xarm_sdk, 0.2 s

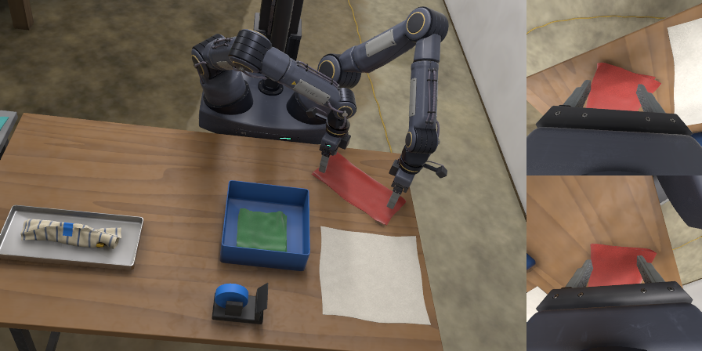R 304 189 47, 1 2 -100, -91 42 0, 82. L 419 390 47, 0 -2 -100, 91 -42 0, 85. Base. Camera 1533 -121 1248, -68 7 -73, -3 99 12
right.set_servo_cartesian([304.5, 189.4, 47.3, -179.9, 1.0, -115.0])
right.set_gripper_position(632)
left.set_servo_cartesian([418.8, 389.5, 46.5, 179.8, 1.0, 65.0])
left.set_gripper_position(656)
base.move(0.0, 0.0, 0.0)

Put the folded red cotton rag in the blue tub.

right.set_servo_cartesian([321.4, 183.8, 49.5, -180.1, 1.5, -108.0])
left.set_servo_cartesian([401.7, 394.5, 48.9, 179.9, 1.3, 71.7])
left.set_gripper_position(645)
base.move(0.0, 0.2, 0.0)
